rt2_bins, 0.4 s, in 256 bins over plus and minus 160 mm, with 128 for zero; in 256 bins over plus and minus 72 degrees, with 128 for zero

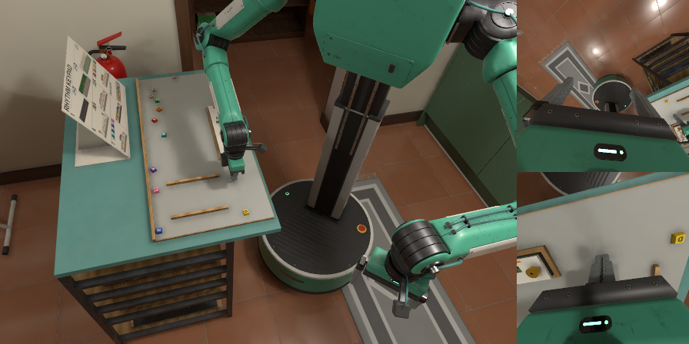R 346 -291 39, 0 0 -100, 73 68 0, 2. L 630 245 303, 0 1 -100, 0 -100 -1, 110. Base. Camera 1039 115 1063, -57 -26 -78, -48 87 6

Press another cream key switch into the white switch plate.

0 96 103 159 128 128 104 255 128 128 128 128 128 128 0 128 128 128
